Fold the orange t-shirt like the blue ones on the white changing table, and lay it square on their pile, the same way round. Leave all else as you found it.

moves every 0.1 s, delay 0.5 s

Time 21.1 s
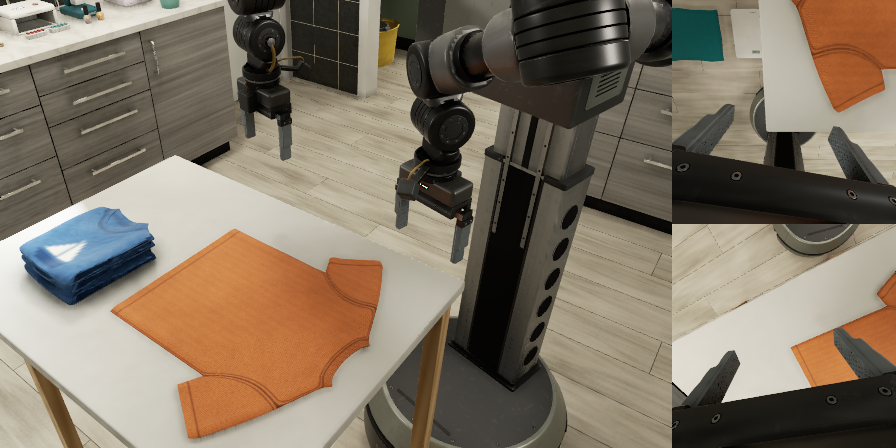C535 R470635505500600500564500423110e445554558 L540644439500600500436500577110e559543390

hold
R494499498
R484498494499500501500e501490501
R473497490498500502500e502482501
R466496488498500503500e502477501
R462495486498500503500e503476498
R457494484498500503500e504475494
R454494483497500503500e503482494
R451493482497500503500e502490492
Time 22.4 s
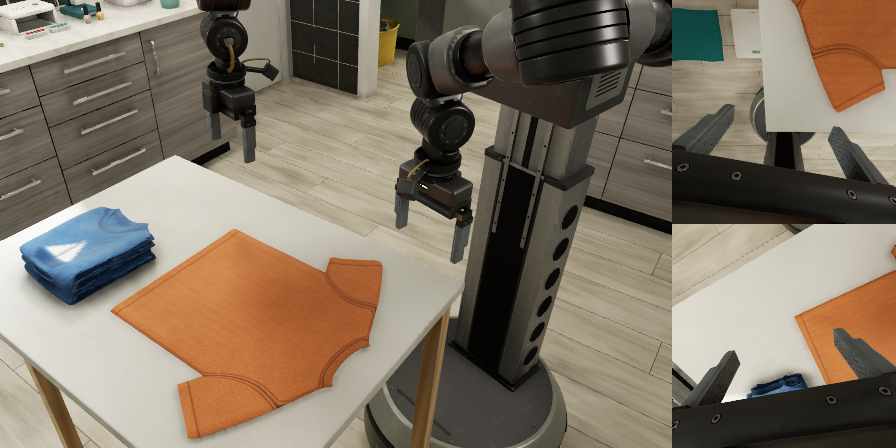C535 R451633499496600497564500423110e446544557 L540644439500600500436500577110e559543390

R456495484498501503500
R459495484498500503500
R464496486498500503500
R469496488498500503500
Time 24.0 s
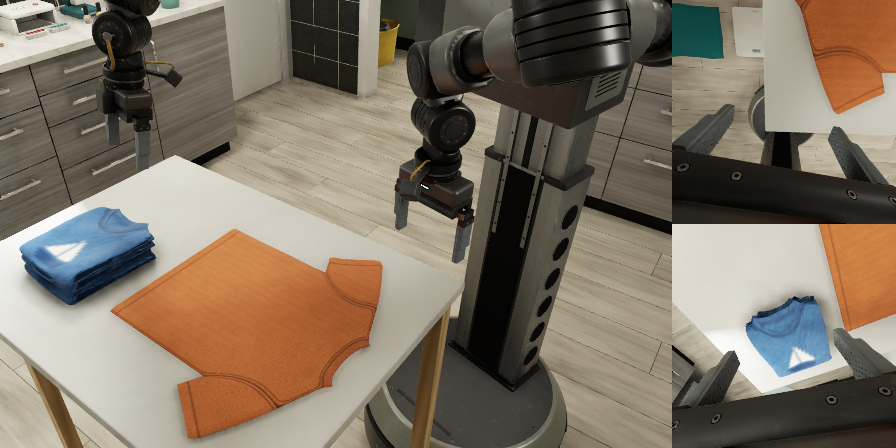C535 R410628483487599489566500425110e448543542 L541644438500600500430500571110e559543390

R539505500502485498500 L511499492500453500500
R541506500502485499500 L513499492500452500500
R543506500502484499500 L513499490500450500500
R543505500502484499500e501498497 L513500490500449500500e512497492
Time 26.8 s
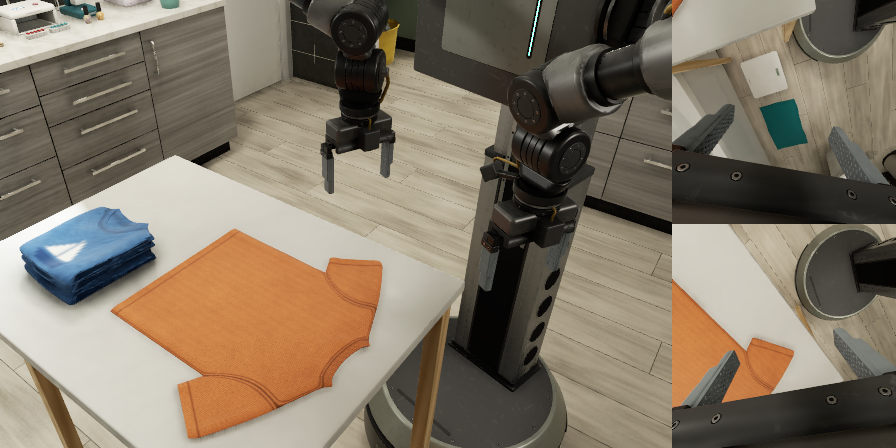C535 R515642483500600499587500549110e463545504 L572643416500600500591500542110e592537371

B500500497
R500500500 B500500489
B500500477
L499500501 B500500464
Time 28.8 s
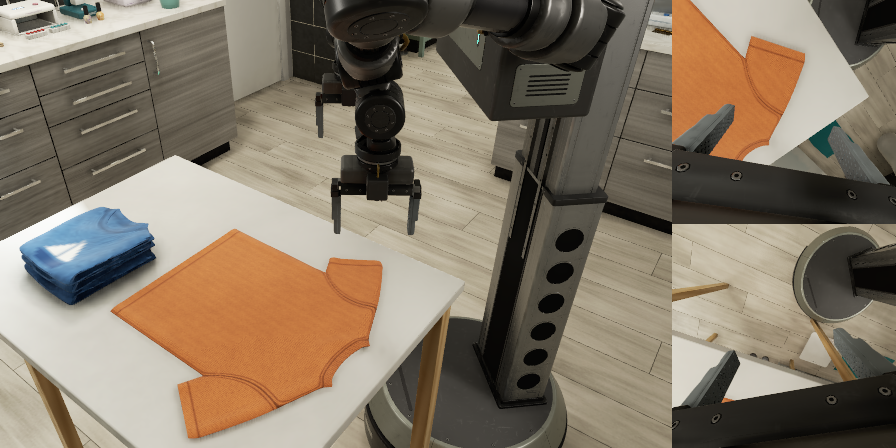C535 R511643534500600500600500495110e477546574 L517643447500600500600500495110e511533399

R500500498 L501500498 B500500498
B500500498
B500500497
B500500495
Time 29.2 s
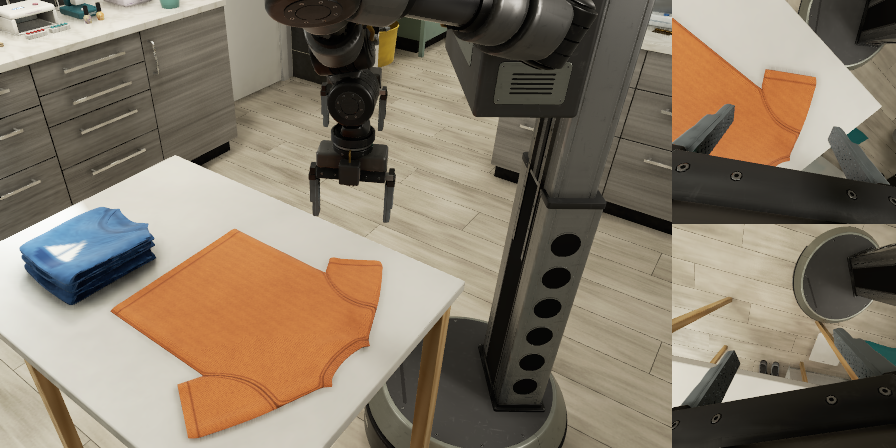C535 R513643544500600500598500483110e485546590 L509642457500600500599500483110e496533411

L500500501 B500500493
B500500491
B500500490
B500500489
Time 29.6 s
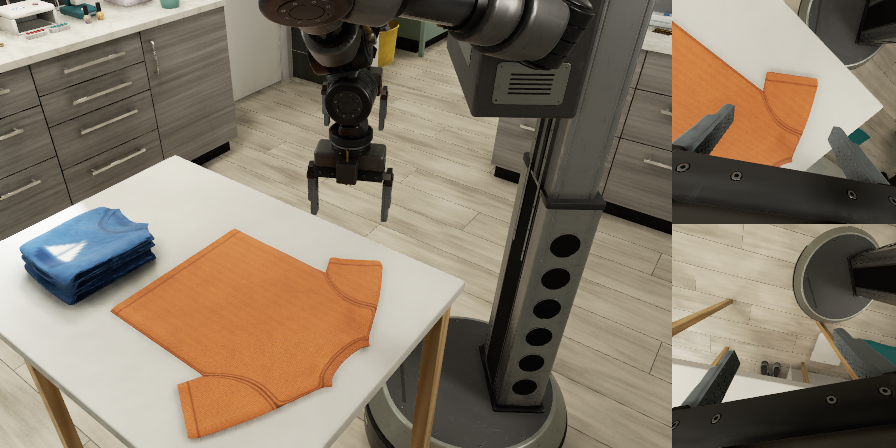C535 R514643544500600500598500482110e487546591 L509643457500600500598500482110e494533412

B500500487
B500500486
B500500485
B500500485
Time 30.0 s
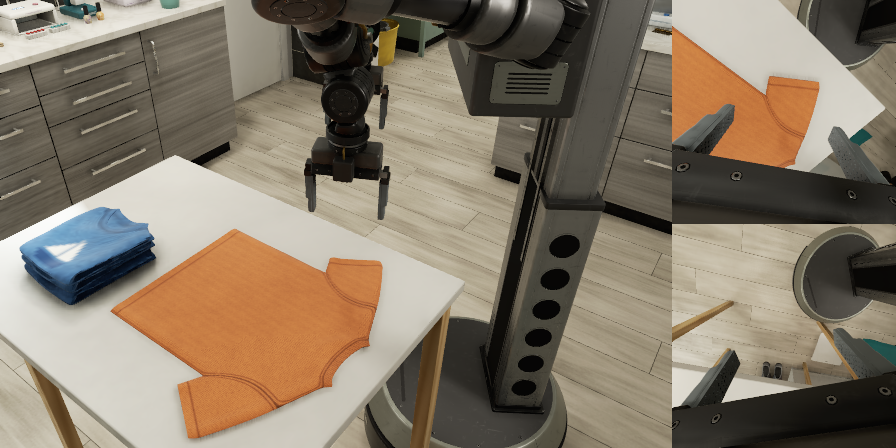C535 R514643546500600500598500480110e488546593 L507643459500600500598500480110e492533414

B500500484
B500500483
B500500482
B500500482
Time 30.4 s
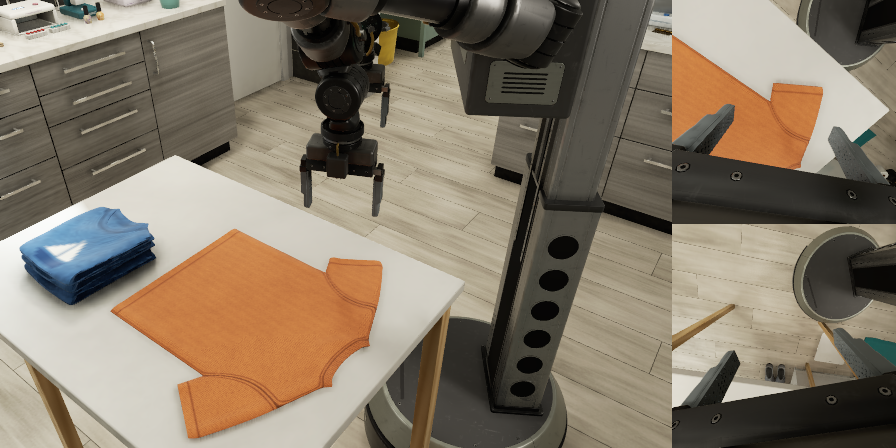C535 R515643549500600500597500476110e491546597 L505643462500600500597500476110e489533418

B500500482
B500500481
B500500481
B500500482
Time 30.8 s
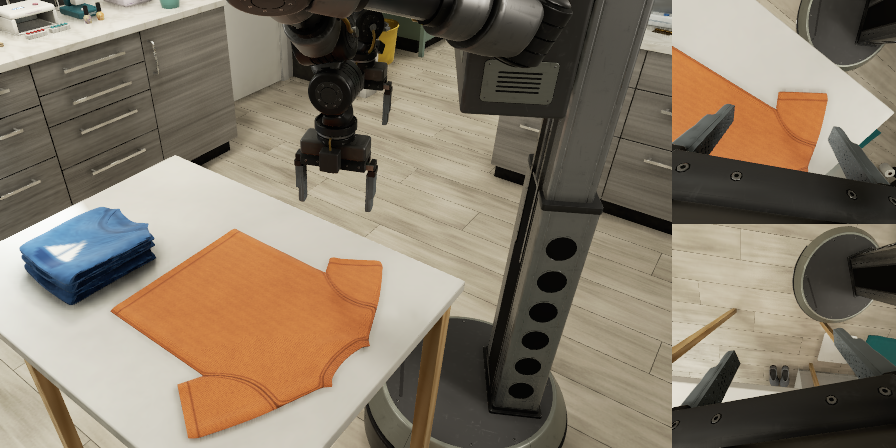C535 R517643553500600500596500471110e494546602 L503643467500600500596500472110e484533423

B500500482
B500500482
B500500483
B500500484
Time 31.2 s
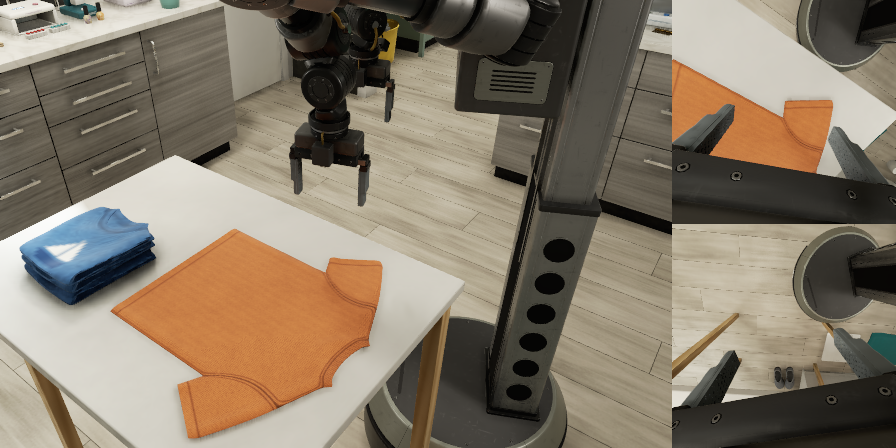C535 R519643557500600500594500466110e499546607 L500643472500600500594500467110e479533429

B500500485
B500500486
B500500487
B500500488
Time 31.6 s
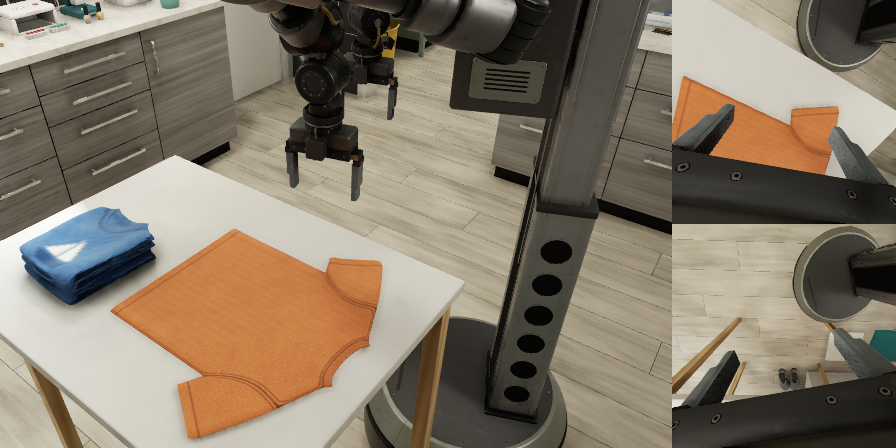C535 R521643561500600500592500461110e504546612 L498643477500600500592500462110e474533436

B500500489
B500500490
B500500491
B500500493
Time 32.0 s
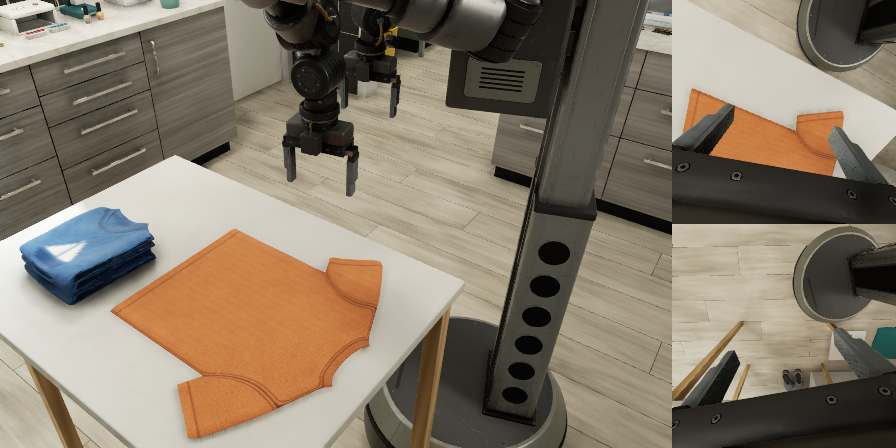C535 R523643564500600500590500457110e508546616 L496643481500600500591500458110e471533441

B500500495
B500500497
hold
hold
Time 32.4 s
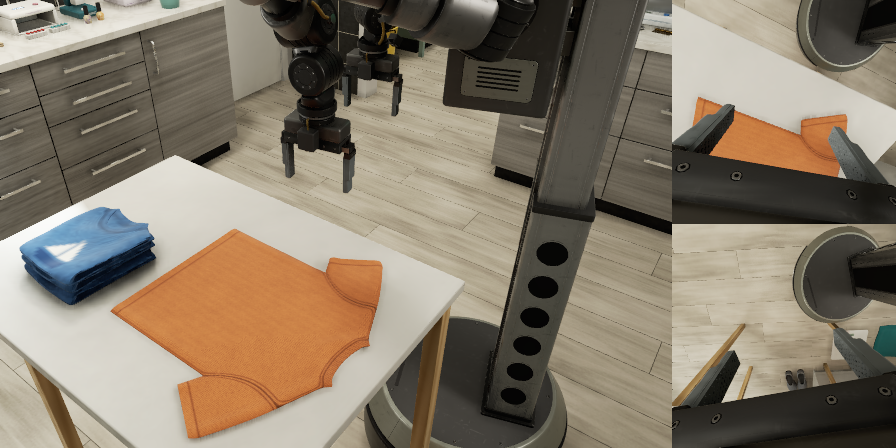C535 R524643567500600500589500454110e511546619 L495643484500600500589500455110e468533445

hold
hold
hold
hold
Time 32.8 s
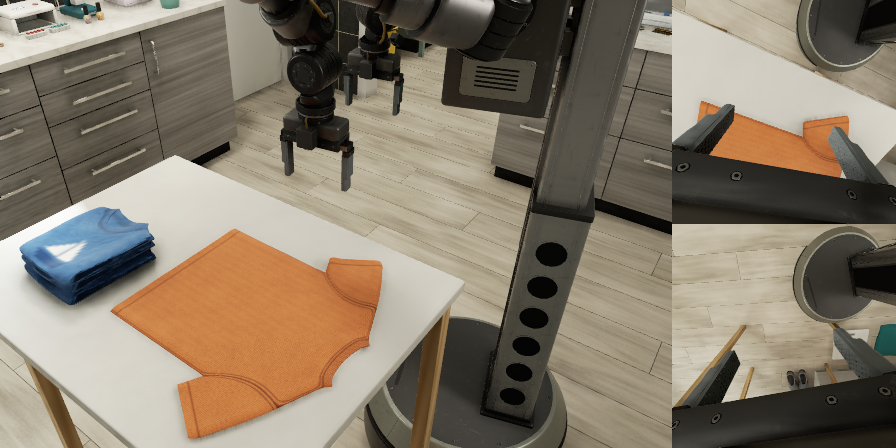C535 R525643568500600500588500453110e513546620 L494643486500600500589500454110e467533447

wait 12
B498500496
B492500484
B485500466
R503499501 L502499501 B477501449
L503498502 B472502438
B469502432
B469502433
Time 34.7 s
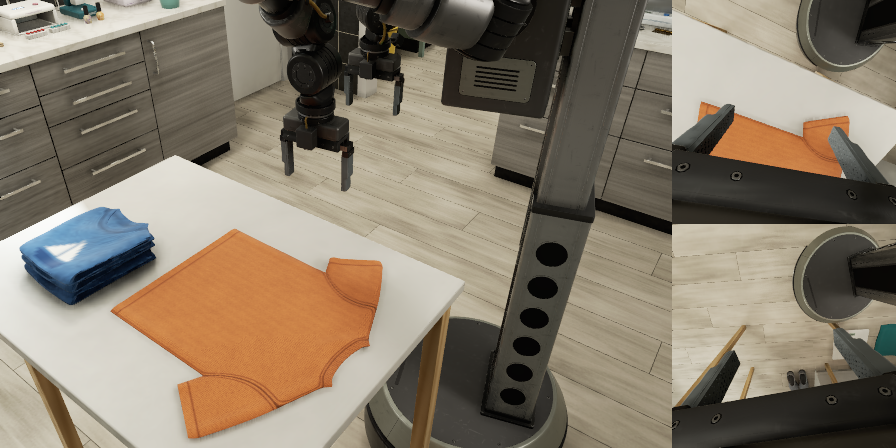C535 R525643568500600500588500453110e513546620 L494643486500600500588500453110e467533447

B472502440
B476501450
B483501466
B492500483
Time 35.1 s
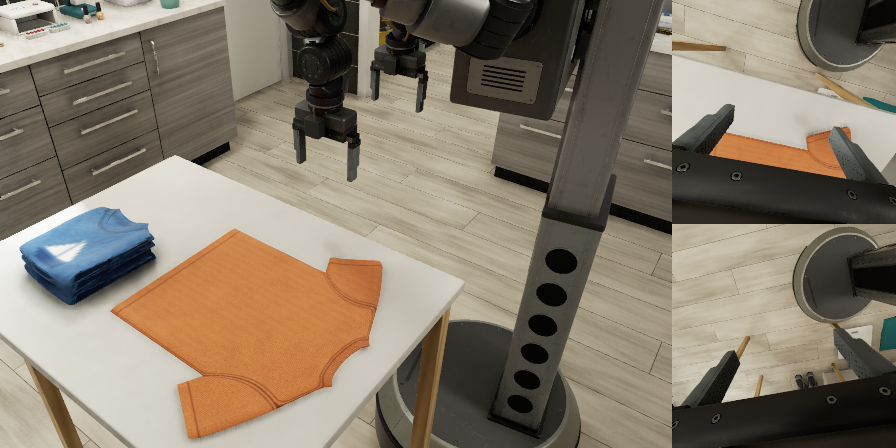C535 R543643574500600500580500440110e535546627 L500643498500600500580500440110e467533461

B503500495
R497501500 L498501500 B515500501
B528500501
B540500500
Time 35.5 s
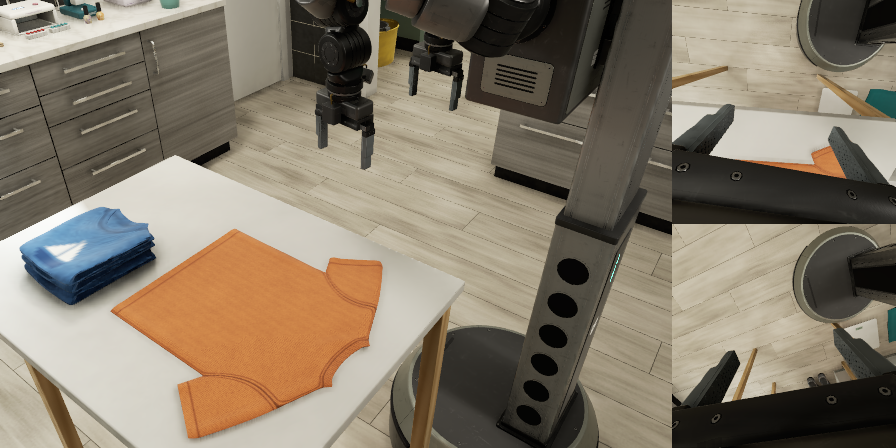C535 R563643577499600500569500428110e566546631 L508642509500600500569500428110e469533480

L498501502 B550500499
B558500499
B563500499
B566500500
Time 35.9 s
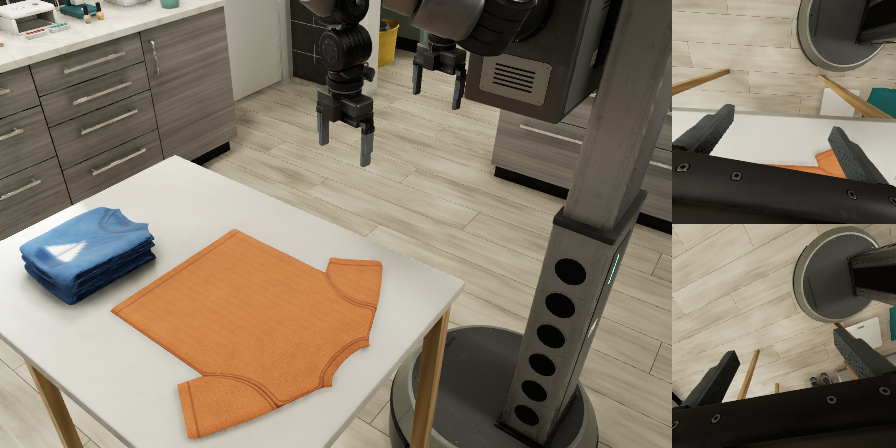C535 R562642579499600500568501427110e569546632 L506642512500600501568501427110e468533485

B568500500
B566500500
B560500500
B553500500
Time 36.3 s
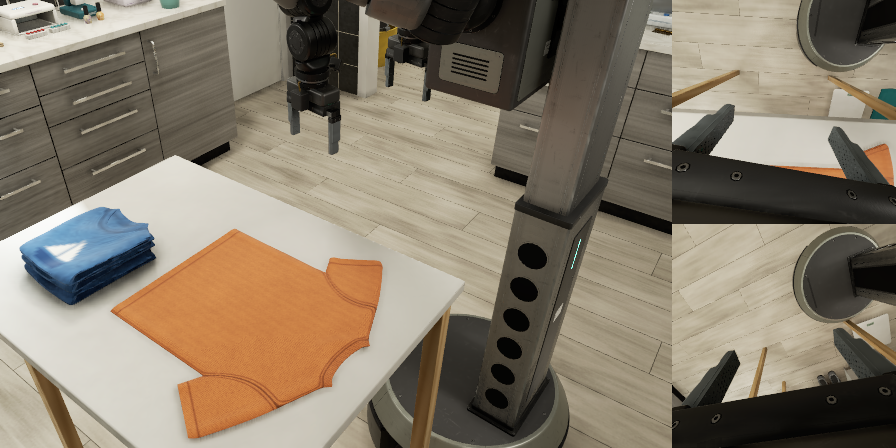C535 R545643593500600500568500426110e554546645 L489642526500600500568500427110e453533497

B545500500
B534500500
B523500500
hold
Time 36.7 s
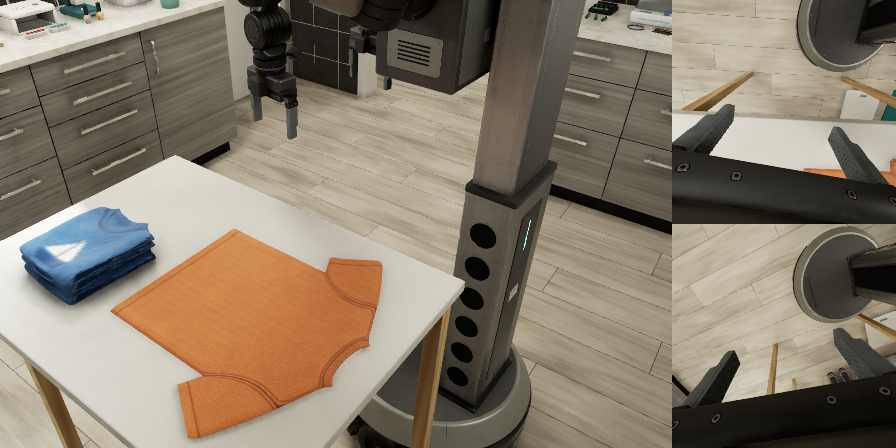C535 R523643611500600500568500426110e532546662 L467643544500600500568500427110e432533514

B502500504
B502500510
B504500517
B506500523
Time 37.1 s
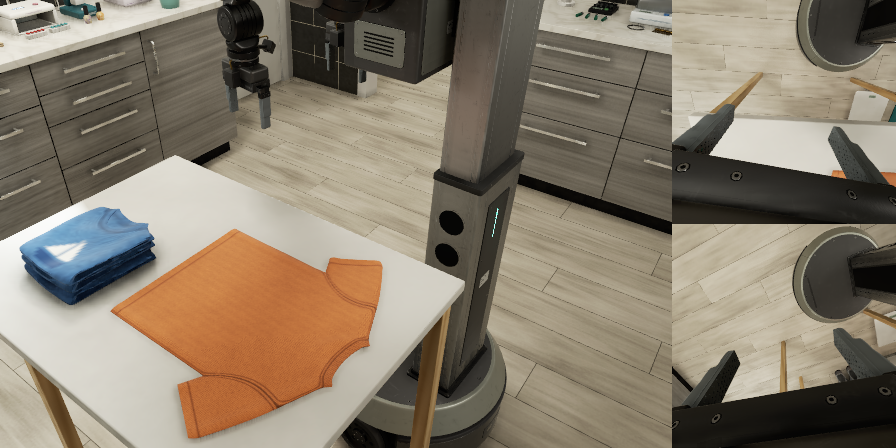C535 R510643622500600500568500426110e518546674 L454643555500600500568500427110e417533527

Le502495503 B508500529
B510500536
R500499499 B512501542
Le501496502 B513501548
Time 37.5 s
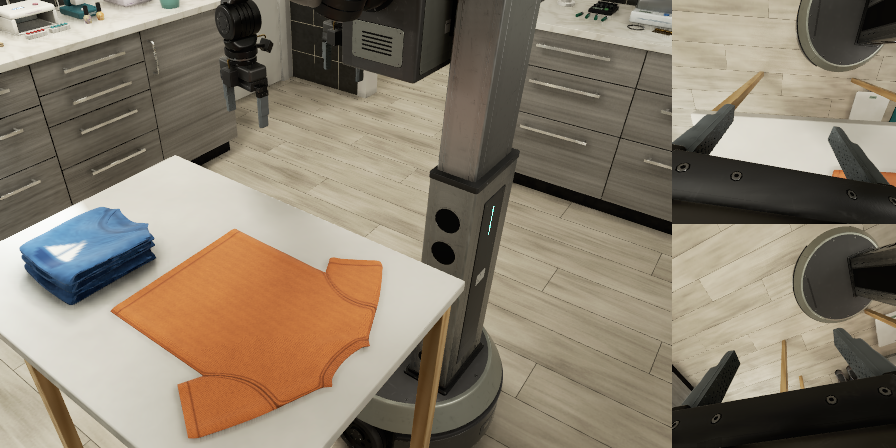C535 R508642622499600500569500428110e514546676 L453642554500600500569501428110e415533527

L500500498 B515501553
B516501557
Le501497502 B518501562
B519501567
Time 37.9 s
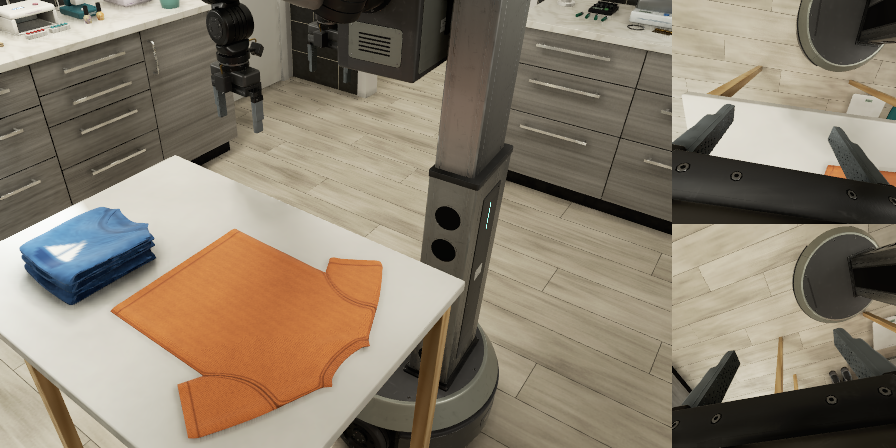C535 R499643619500600500575500434110e502546674 L450643547500600500576500434110e415532518

R500500499 B521502572
Le500497501 B521502576
B522502577
B523502580
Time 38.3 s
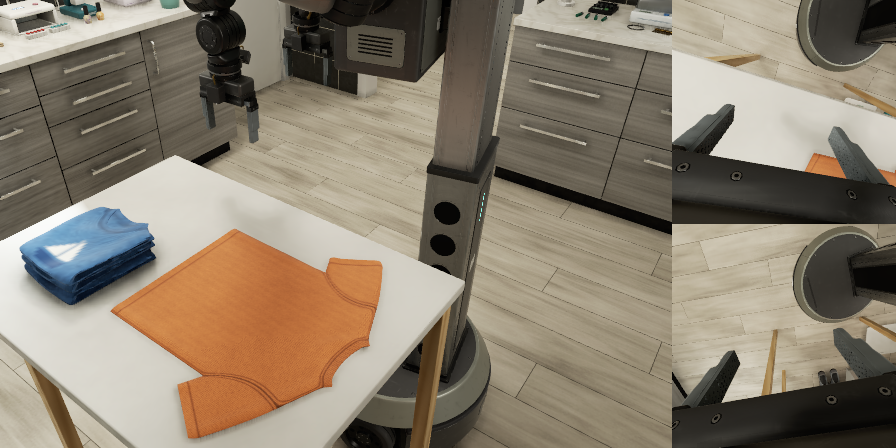C535 R484643612500600500585500447110e479546667 L447643532500600500585500447110e417531500

B524502584
B525502586
Le500497503 B525502586
B525502587
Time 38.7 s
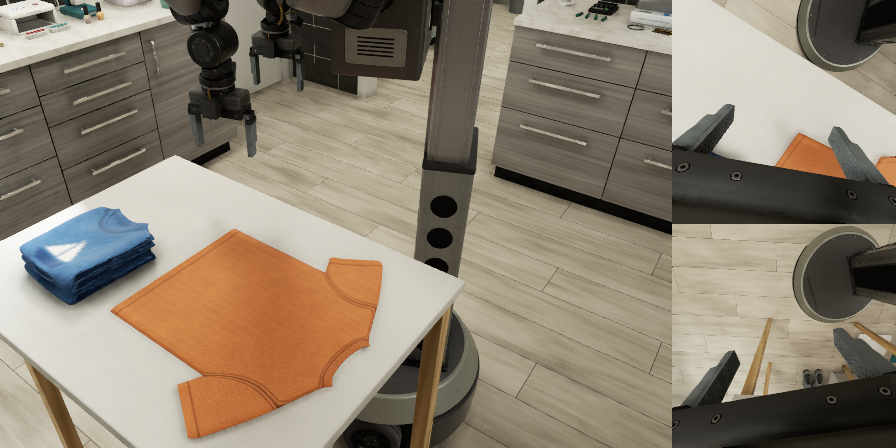C535 R465643599500600500594500466110e450546652 L447643514500600500594500467110e424530478

B524502588
B525503588
B525503588
B524502585
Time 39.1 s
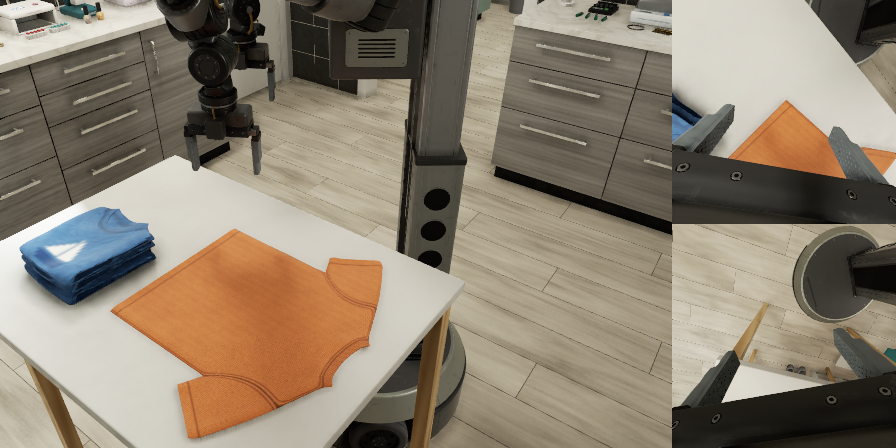C535 R448643580500600500600500490110e421546628 L451643493500600500600500491110e438530453

B523502582
B523502582
B523502580
L501500500 B522502576
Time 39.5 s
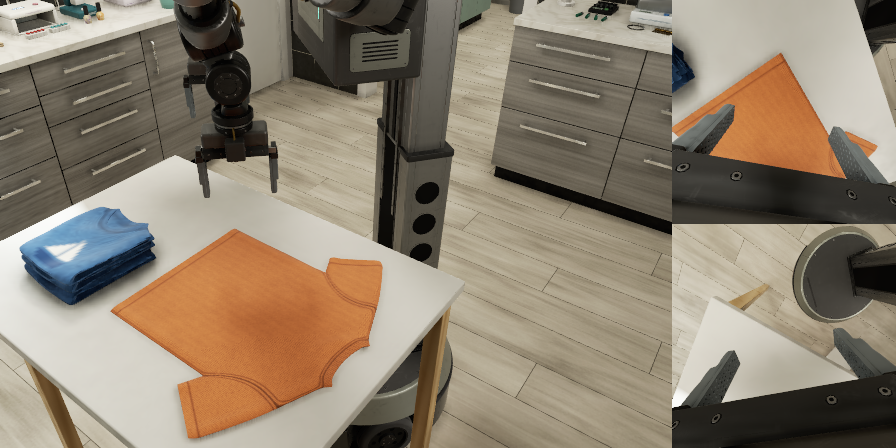C535 R436643556500600500599500516110e397546596 L461642473500600500599500517110e458529431

B520502572
B519502568
B518502563
Le502504498 B516502558
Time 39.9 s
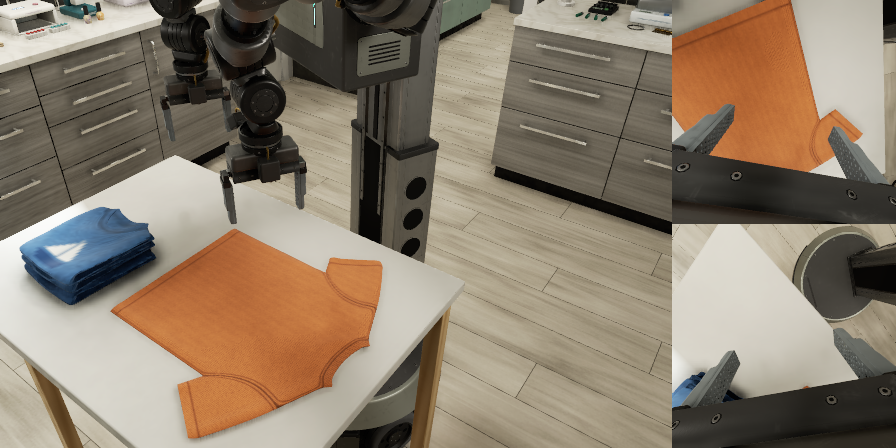C535 R430643532500600500592500540110e383546560 L475643457500600500592500540110e483529416

B515502554
R500500501 B513502548
B512502541
Le502504499 B510501535
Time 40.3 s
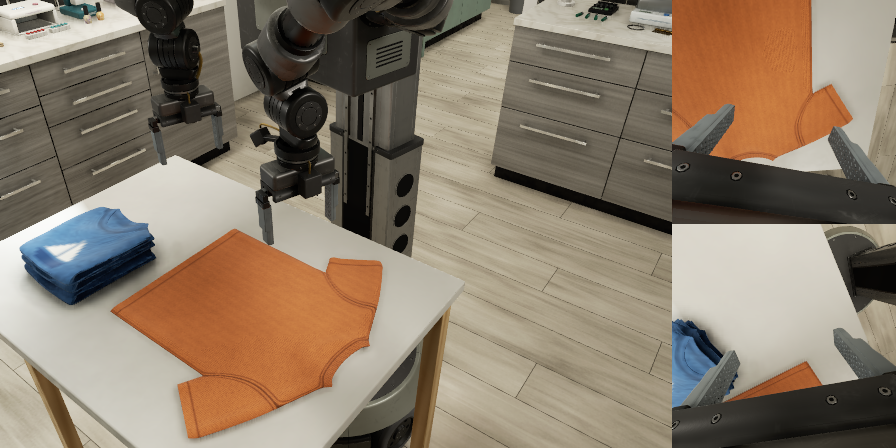C535 R430643510500600500582500558110e378546527 L490643446500600500581500558110e506529407

L499499501 B508501530
B506501523
Le502503499 B505501519
R499500501 L499500501e505509497 B503501512
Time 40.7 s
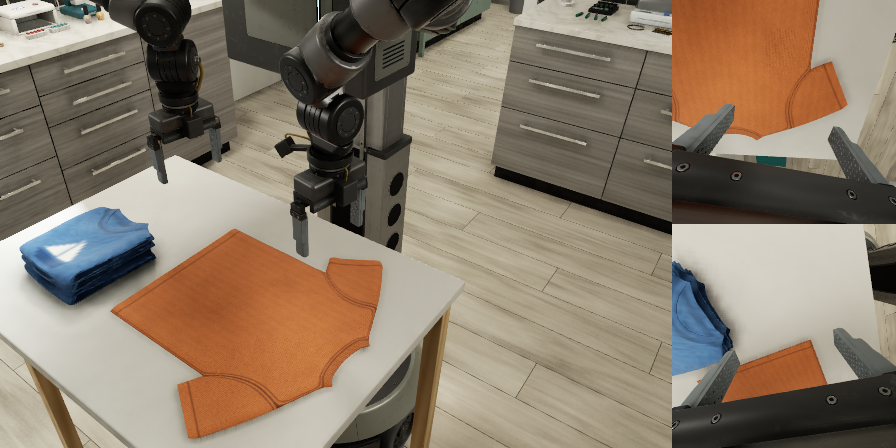C535 R433643494500600500572500569110e379546502 L502643440500600500572500570110e525530404

R499500501
hold
hold
hold
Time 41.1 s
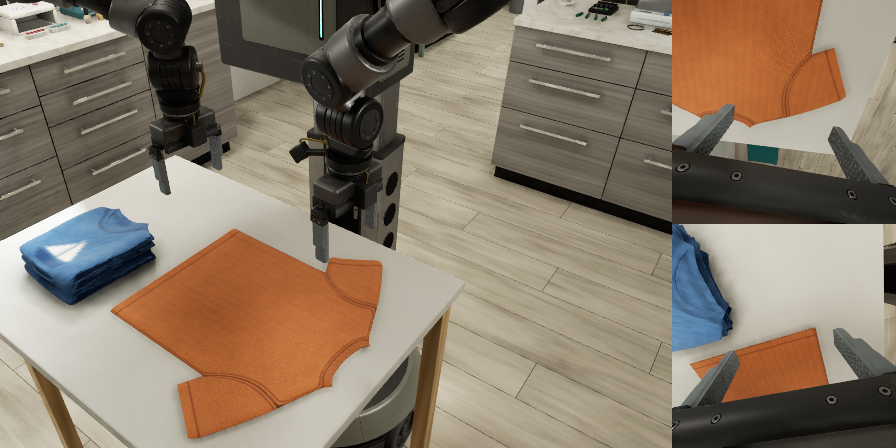C535 R435643487500600500566500575110e381546489 L508643438500600500566500575110e536531403

hold
L500500499
hold
hold
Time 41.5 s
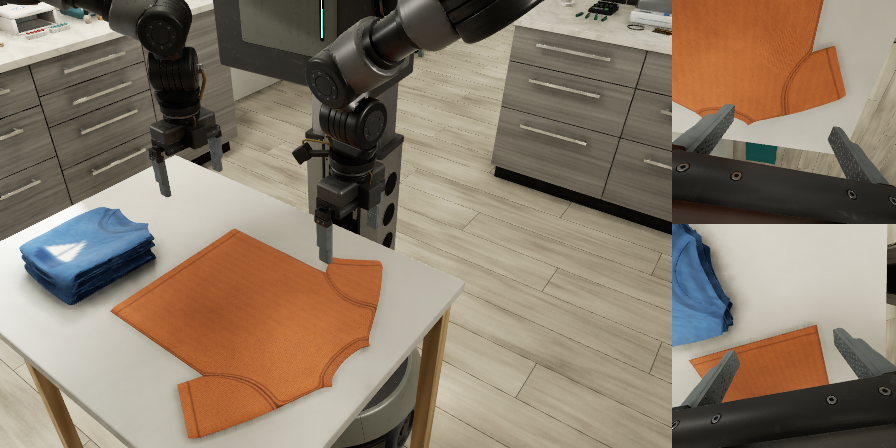C535 R436643486500600500565500576110e382546486 L509643438500600500565500576110e540533403

hold
B500500500
R500501500e500501499 L500501500e498499499
Re500501498 Le496499498
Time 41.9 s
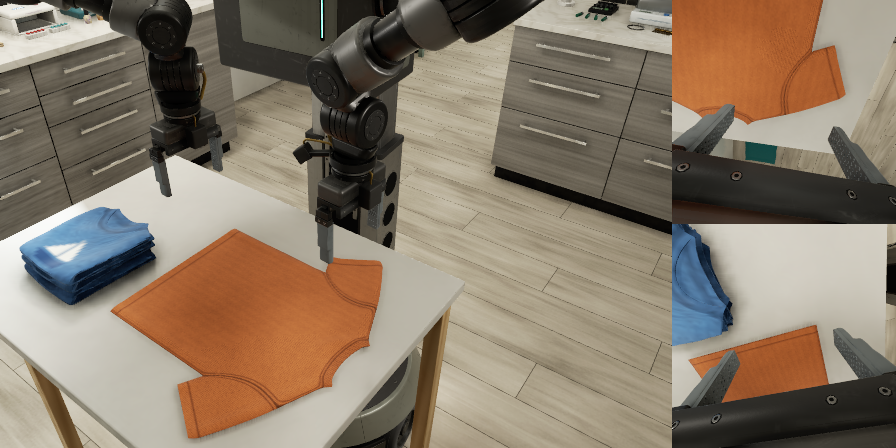C535 R436643486500600500565500576110e382546486 L509643437500600500565500576110e540533403

Re500500497 Le495500496
Re500500497 Le496501495
Re500500498 Le496500496
Re500500498 Le497500497
